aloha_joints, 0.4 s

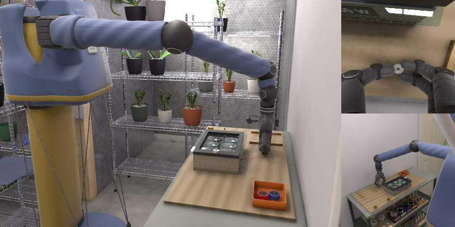R joints 90 13 -116 55 -68 14 48, 980 -126 17, 0 0 -100, 6 100 0, 11, tips 0 -19 158, 15 15 160, -15 14 160. Torso joints 756. Base. Camera 870 -1510 551, -21 94 -26, 98 22 -1
[1.570, 0.229, -2.032, 0.963, -1.184, 0.249, 0.840, 0.07, 0.000, -0.019, 0.158, 0.015, 0.015, 0.160, -0.015, 0.014, 0.160, 0.756, 0.000, 0.000, 0.000]

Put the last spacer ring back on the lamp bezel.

[1.616, 0.249, -2.008, 1.006, -1.228, 0.253, 0.848, 0.00, 0.000, -0.015, 0.156, 0.015, 0.010, 0.158, -0.015, 0.010, 0.158, 0.757, 0.000, 0.000, 0.000]
